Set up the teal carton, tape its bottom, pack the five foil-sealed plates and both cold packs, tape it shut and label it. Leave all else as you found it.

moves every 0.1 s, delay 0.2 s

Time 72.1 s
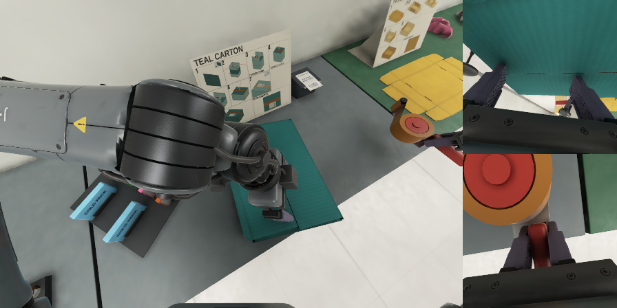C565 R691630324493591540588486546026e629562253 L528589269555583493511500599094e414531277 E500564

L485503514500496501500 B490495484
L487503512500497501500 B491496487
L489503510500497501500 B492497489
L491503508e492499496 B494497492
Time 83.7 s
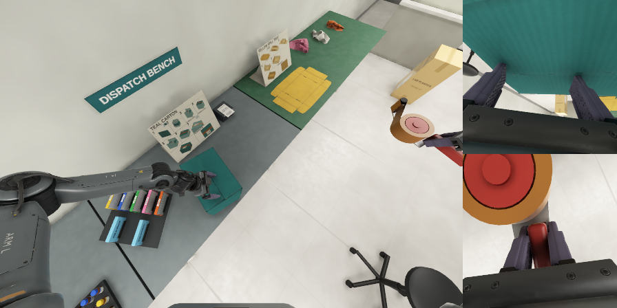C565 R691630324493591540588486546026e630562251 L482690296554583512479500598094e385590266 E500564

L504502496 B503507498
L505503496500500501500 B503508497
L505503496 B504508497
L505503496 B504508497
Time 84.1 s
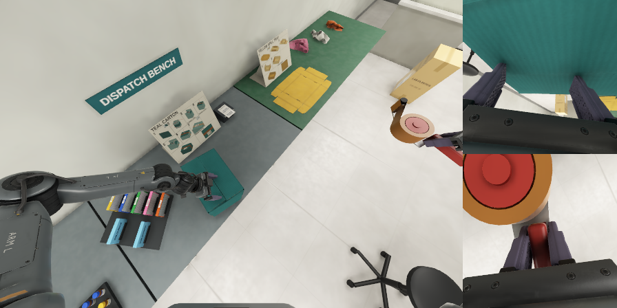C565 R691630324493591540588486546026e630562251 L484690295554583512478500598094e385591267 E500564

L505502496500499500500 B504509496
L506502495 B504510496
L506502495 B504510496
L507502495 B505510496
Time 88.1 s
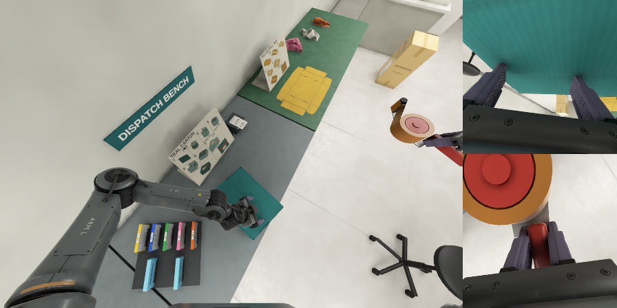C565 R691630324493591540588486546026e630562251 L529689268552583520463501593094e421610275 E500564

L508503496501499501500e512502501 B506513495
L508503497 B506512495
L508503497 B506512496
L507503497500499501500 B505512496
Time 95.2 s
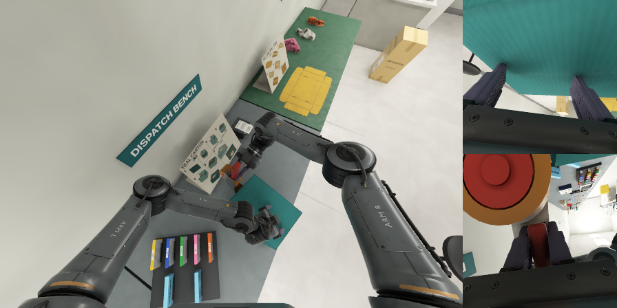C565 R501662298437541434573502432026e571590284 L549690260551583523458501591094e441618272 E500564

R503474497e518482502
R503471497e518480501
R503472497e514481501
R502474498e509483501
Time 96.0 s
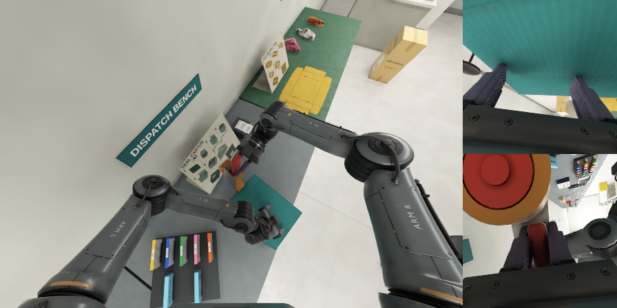C565 R502644297438541433573499432026e583580284 L549690260551583523458501591094e441617272 E500564

R504503496
R503508497501500502500
R504508497502500502500
R506504495502500503500
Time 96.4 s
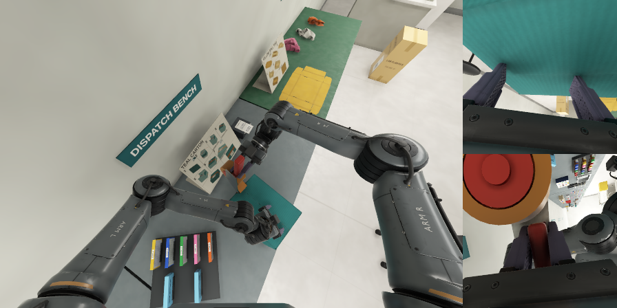C565 R504645295437541433573501432026e587581282 L549690260551583523458501591094e441617272 E500564

R511503490503500504500
R522504480505500505500
R527504475506500506500
R518504483
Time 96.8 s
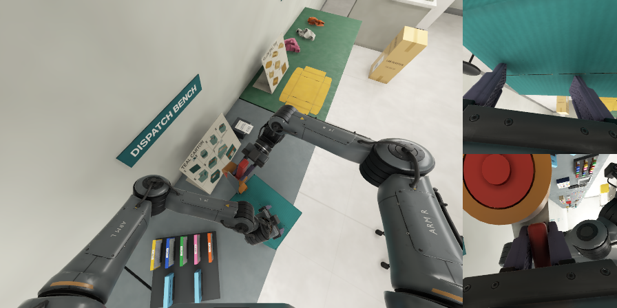C565 R509645291435541436573510432026e597583278 L549691260551583523458501591093e441617272 E500564

hold
hold
hold
R505505493500500501500 L496494501
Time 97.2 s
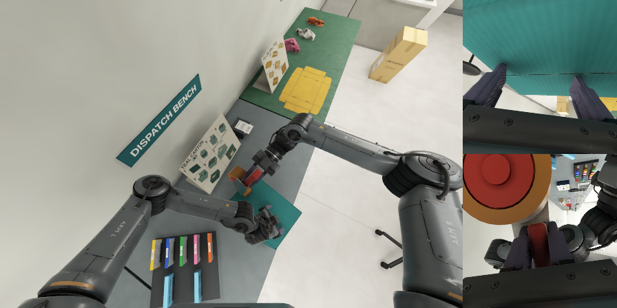C565 R513645287434541437573515433026e604584274 L549691260551583523458500591094e441617272 E500564

R509505489501500502500 L492484500499498502500
R512505487501500502500 L478486494496487503500
R513505487501500501500 L461497489494476506500e489525480
R513505486501500501500 L458508488495474507500e491530474
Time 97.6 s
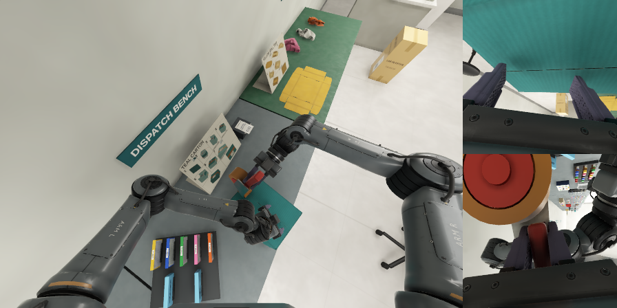C565 R516644284432540438572519433026e609584271 L544686259547585525451502587094e438619271 E500564

R514505486501500502500 L467513491496479505500e494528473
R516505484502500503500 L481516494498488503500e496515485
R520505480503500503500 L493515498e497501498
R534507468505500506500 L499509500500499501500e500498501
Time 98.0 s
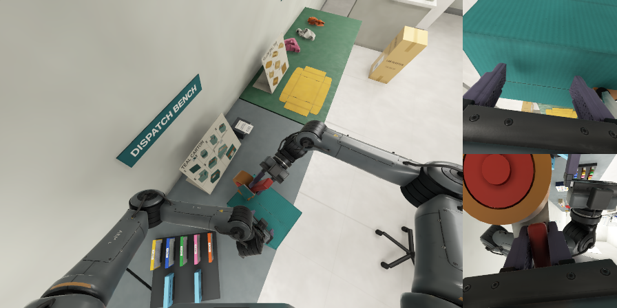C565 R522644279430539440571526435026e616584265 L530690255532589532427502568094e435629262 E500564

R548509455509500510500
R555511449510501512500
R555513448509500511500
R554514448509499511500
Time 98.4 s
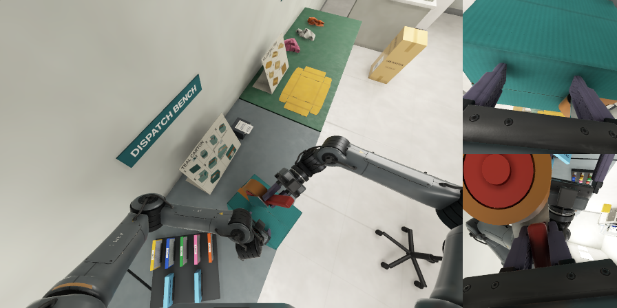C565 R538646265425537445566543439026e634582243 L530691256531589533427500568094e435630261 E500564

R553516449509499511500
R551517451509500510500
R549518453509500510500
R546520456509499510500
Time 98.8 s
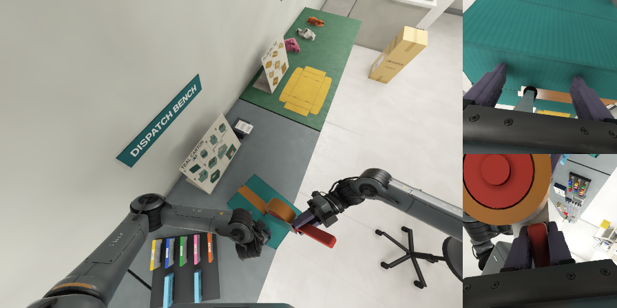C565 R561651243418530452554567449026e643577220 L530691256531589533427500568094e435630261 E500564

R543521459509499510500
R537519464507499508500
R530517471505499506500
R524518476505500505500
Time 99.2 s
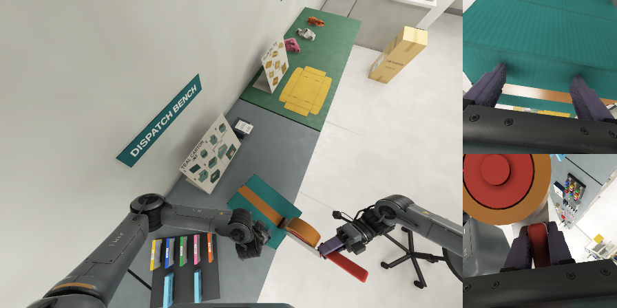C565 R582660224412521457538586465026e644577214 L530691256531589533427500568094e435630261 E500564

R520519480505500505500
R512519487503499503500
R503516497502499503500
R496509504503500504500e496507514
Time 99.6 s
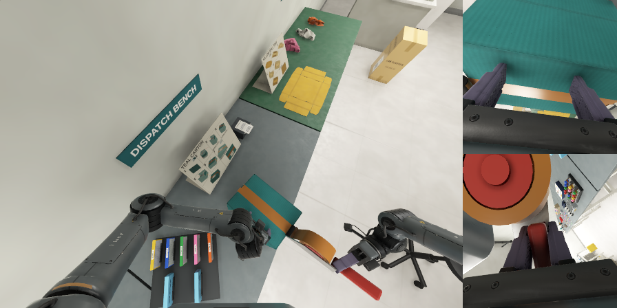C565 R590668216411517459530591472026e643582218 L530691256531589533427500568094e435630261 E500564

R491505507504500504500
R491509508
R493515505 L499508497
R494518504
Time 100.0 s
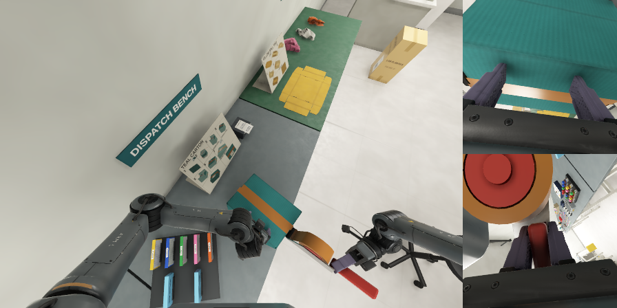C565 R589671217410516459529592473027e641585223 L530691256531589534426500567094e435630261 E500564

R493516505503500503500
R487498510497500496500
R481479516490500489500
R478473521488500486500
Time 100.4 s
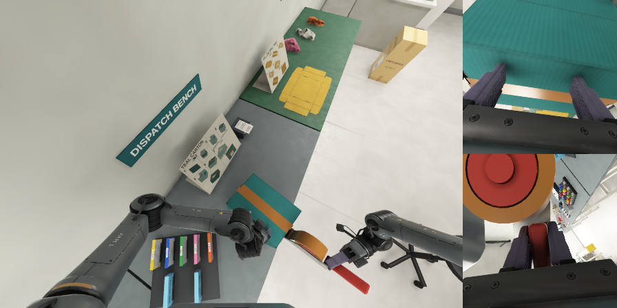C565 R588678218411517458531590471027e640588224 L530691256531589534426500567094e435630261 E500564

R477474522487500486500
R476478521488500487500
R478483518490501489500
R486490512495501495500
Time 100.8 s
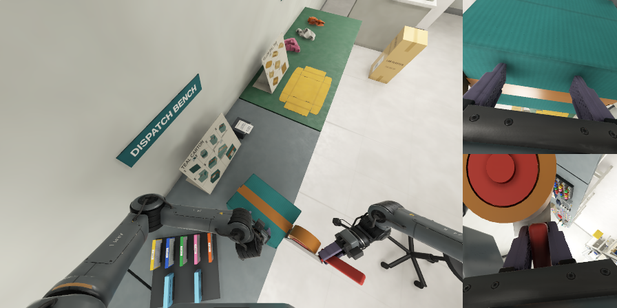C565 R579668226417529452553570452027e643580219 L530691256531589534426500567094e435630261 E500564

R494496506
hold
hold
R508499497 L498491494
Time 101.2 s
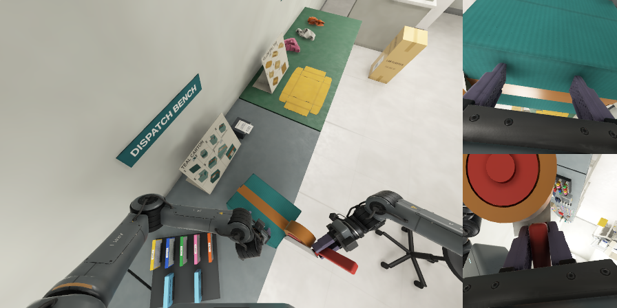C565 R575664229420533449559559445027e643580219 L530691256531589534426500567094e435630261 E500564

R519500493 L496475491e509507492
R519500494 L499471491499501498500e521478523
R511501502 L495481494e524451546
R506501506501500499500 L488490495500500501500e521451540
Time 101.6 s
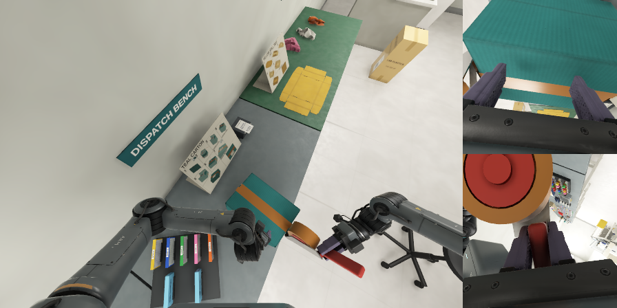C565 R581665227419532450558561446026e643579218 L529683253533589532427503568094e440628263 E500564

R506501505 L489491492e519462526
R507502504 L492490491499500501500e518467519
R505502504 L492490493e515471515
R509503509501500496500 L492492494e510478511
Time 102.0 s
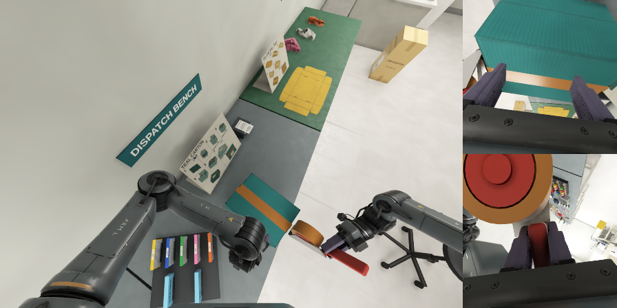C565 R584666230420534451558561446026e643580219 L524677249532589532426502568094e448610276 E500564

R524508522502502484500
R536514537505503474500 L499499500
R537521544509501472500 L501500500
R531528546514497474500
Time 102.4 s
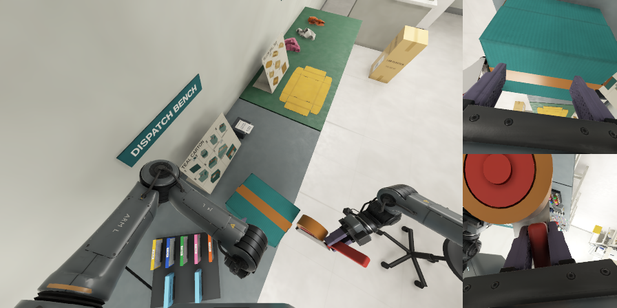C565 R596671241432557455572544447026e643578219 L522676248532590532426502568094e451605279 E500564

R522536547519494477500
R514541548522492480500 L500500500500501500500
R507544547524491484500
R501545546525490487500e494509516
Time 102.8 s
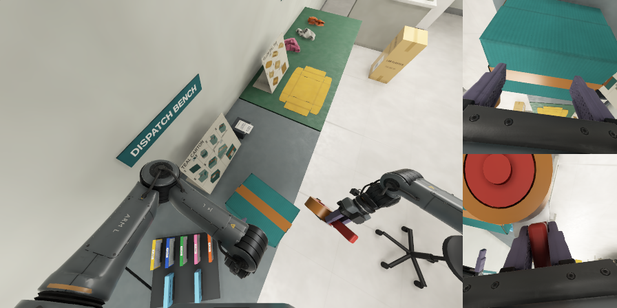C565 R605687262460587470589529464026e642579225 L522676248532590531427502568094e451605279 E500564

R497545545525491488500
R494544546525493489500
R492544545524495490500
R491542545523496490500
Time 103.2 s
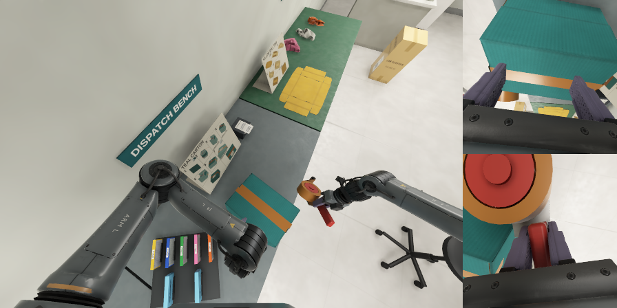C565 R604705279477597496596522482026e638585232 L522676248532590531427502568094e451605279 E500564

R490541546522497489500
R490540546521498489500
R489539546520499489500
R491533539517500490500
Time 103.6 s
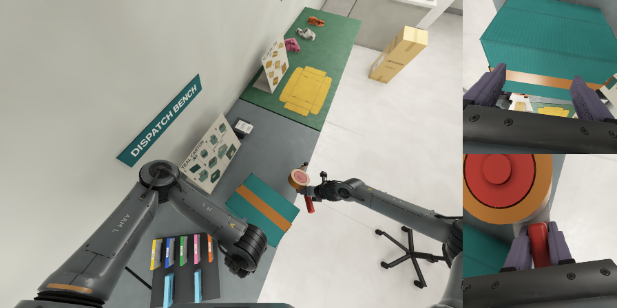C565 R600726302496596529599507492026e630598240 L522676248532590531427502568094e451605279 E500564

R494518522510500494500
Re495504505
hold
R500498501502500500500
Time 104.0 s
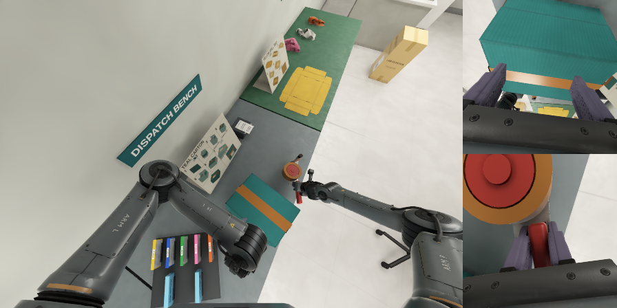C565 R598733310503592540600500492026e622607246 L522676248532590531427502568094e451605279 E500564

R499499500
hold
hold
hold
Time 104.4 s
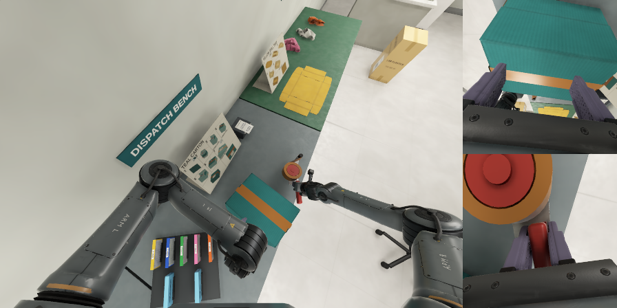C565 R598733310503591540600500492026e622607246 L522676248532590531427502568094e451605279 E500564

B499496505
B495485517
B492472533
B489460546
B487450556
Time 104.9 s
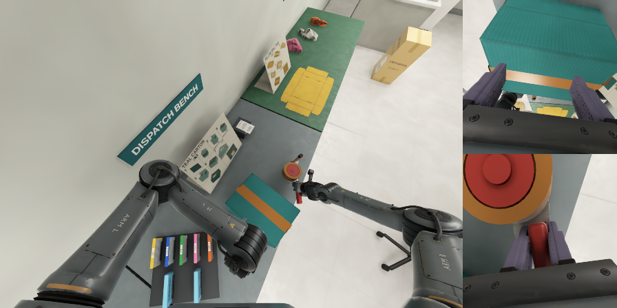C565 R598733310503592540600500492026e622607246 L522676248532590531427502568094e451605279 E500564

B485444564
B485442567
B485443566
B486447561
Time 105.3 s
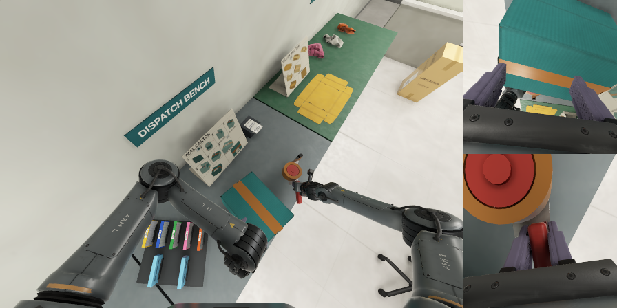C565 R598733310503592540600500492026e622607246 L522676248532590531427502568094e451605279 E500564

R500498501502500500500 B488455553
B490465541
B493477527
B497489513
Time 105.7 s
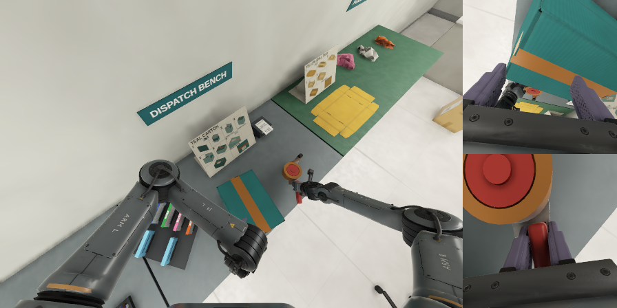C565 R598733310503591541600500492026e622607246 L523676248532590531427502568094e451605279 E500564

hold
hold
hold
hold
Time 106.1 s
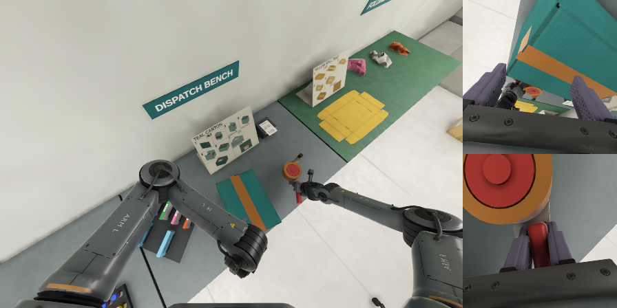C565 R598733310503591541600500492026e622607246 L522676248532590531427502568094e451605279 E500564

hold
R500506500
R499514499
R499524499
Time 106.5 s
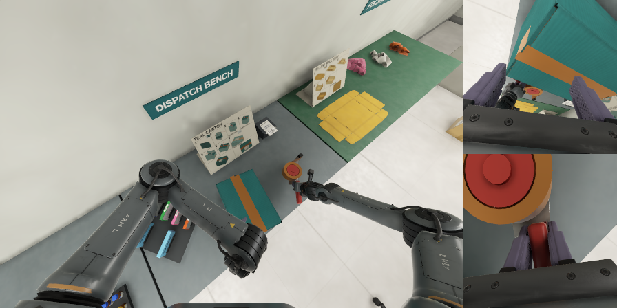C565 R598734310503591541600500492026e622608246 L523676248532590531427502568094e451605279 E500564

R500528500501500500500
R500523500
R500515501
R501508501
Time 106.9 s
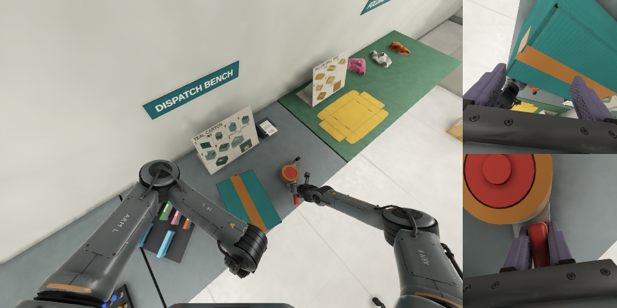C565 R598745309503591540600500492026e614616247 L522676248532590531427502568094e451605279 E500564

R500504500500500500532
hold
R500501500
hold
hold
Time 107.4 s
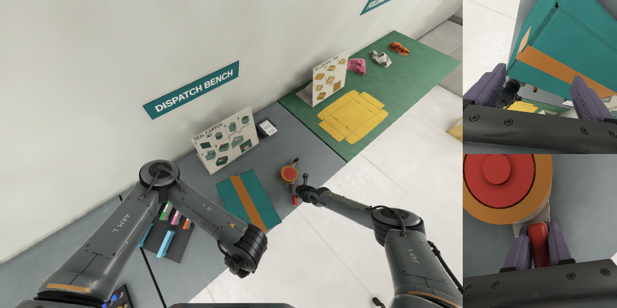C565 R598748310503591541600500492026e612618247 L523676248532590531427502568094e451605279 E500564

hold
hold
hold
hold
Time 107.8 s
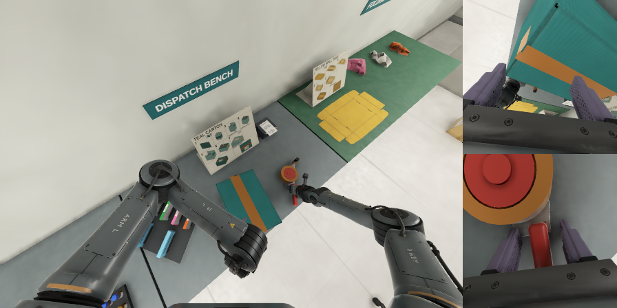C565 R598748310503591541600500492058e612618247 L522676248532590531427502568094e451605279 E500564

hold
R500474500
R500450500500501501500
R501450500499506503500 L500501499500503499500e494497502
R494465497497511507500 L495503496500506499497e487495504
R487481496495518512500 L491504494500510499500e476496505
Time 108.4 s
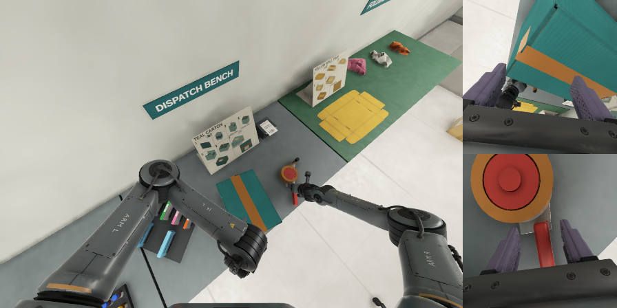C565 R598732310503592540599502488058e623607245 L523676248533589531428502570094e450604279 E500564

R488492495493524516500 L491504493500513498495
R486498494492526517500 L490504493501513496500
R487498495492527515500 L490504492501513496500
R487497495491527514500 L490503493501513496500
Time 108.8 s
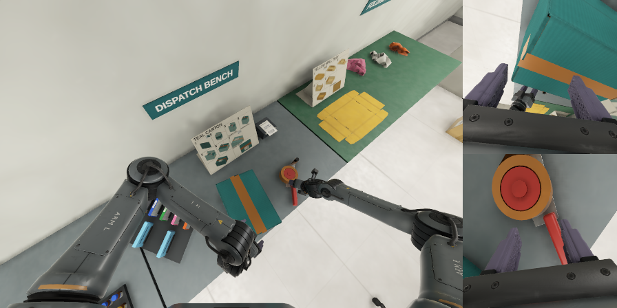C565 R593727308496594533590518460058e625605243 L519678245539588526440504580089e436603281 E500564

R487497495490527514503e498502502 L490503494502513495497
R487498494489527513500e497502503 L488503495503512495500
R487497495489527512500 L488503496503511494500e466492495
R487497495488527512500 L488502497504510494500e462502488
